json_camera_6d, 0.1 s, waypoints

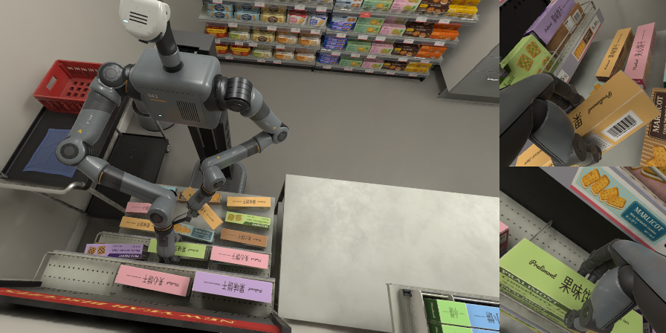R -285 325 952, 6 39 92, -12 91 -39, 48, tips 16 14 124, 26 78 125, 6 79 125, -15 79 121. L -237 177 1119, -5 40 91, 73 -61 31, 47, tips 17 -12 124, 26 -75 125, 6 -76 124, -15 -77 121. Base. Camera 1254, 1 -45 -89
{"right": {"position": [-0.285, 0.325, 0.952], "rotation": [0.991, 0.085, -0.101, -0.118, 0.915, -0.386], "gripper": 0.048, "thumb": [0.016, 0.014, 0.124], "index": [0.026, 0.078, 0.125], "middle": [0.006, 0.079, 0.125], "ring": [-0.015, 0.079, 0.121]}, "left": {"position": [-0.237, 0.177, 1.119], "rotation": [-0.684, -0.680, 0.266, 0.728, -0.613, 0.307], "gripper": 0.047, "thumb": [0.017, -0.012, 0.124], "index": [0.026, -0.075, 0.125], "middle": [0.006, -0.076, 0.124], "ring": [-0.015, -0.077, 0.121]}, "base": [0.000, 0.000, 0.000]}

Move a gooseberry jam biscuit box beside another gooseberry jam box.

{"right": {"position": [-0.284, 0.317, 0.944], "rotation": [0.991, 0.087, -0.097, -0.118, 0.913, -0.390], "gripper": 0.053, "thumb": [0.016, 0.011, 0.124], "index": [0.026, 0.080, 0.125], "middle": [0.006, 0.081, 0.125], "ring": [-0.016, 0.083, 0.121]}, "left": {"position": [-0.240, 0.162, 1.103], "rotation": [-0.378, -0.881, 0.286, 0.922, -0.330, 0.202], "gripper": 0.032, "thumb": [0.017, -0.029, 0.122], "index": [0.025, -0.067, 0.123], "middle": [0.006, -0.070, 0.123], "ring": [-0.015, -0.075, 0.121]}, "base": [-0.001, 0.000, 0.000]}
